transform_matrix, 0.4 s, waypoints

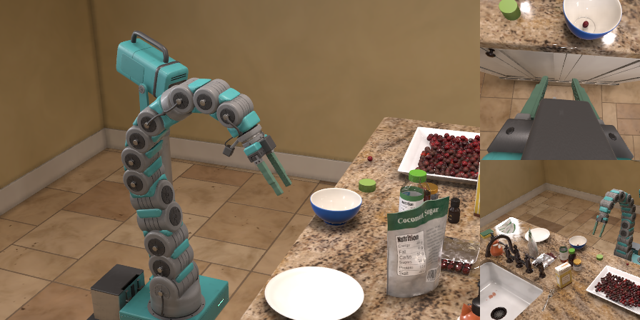R 428 -49 960, 56 -2 -82, -3 -100 0, 49. Camera 1017 -1614 1755, -38 84 -40, 92 40 -3
matrix: 0.825 -0.028 0.565 0.428 -0.022 -1.000 -0.019 -0.049 0.565 0.003 -0.825 0.960; gripper: 0.049

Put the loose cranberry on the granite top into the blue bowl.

matrix: 0.737 -0.038 0.675 0.459 -0.027 -0.999 -0.026 0.033 0.675 0.001 -0.738 0.991; gripper: 0.045
